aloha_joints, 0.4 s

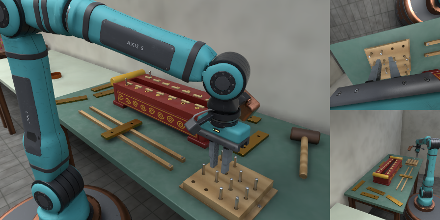R joints 63 -2 109 0 73 -67, 321 -501 888, 0 1 -100, -7 100 1, 22. Camera -94 -809 1280, 57 70 -43, 76 -65 -3
[1.094, -0.029, 1.907, 0.007, 1.270, -1.165, 0.20]

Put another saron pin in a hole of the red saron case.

[1.107, 0.016, 1.980, 0.002, 1.147, -1.177, 0.20]
